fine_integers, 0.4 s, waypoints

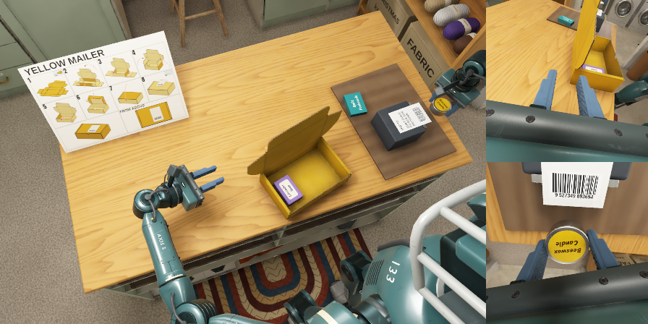R 385 -525 104, 0 0 -100, 100 8 0, 56. L 556 206 162, -2 -94 -35, -100 1 1, 30. Base. Camera 209 344 1139, 32 -21 -92, -55 -84 0
38503,-52464,10386,21287,23060,-19,5626,55631,20580,16191,14586,-14625,10009,3010,0,0,0

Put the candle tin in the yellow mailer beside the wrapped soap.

33139,-47646,16848,21692,22818,-43,4631,55637,20582,16181,14596,-14628,9999,3010,-6,18,0
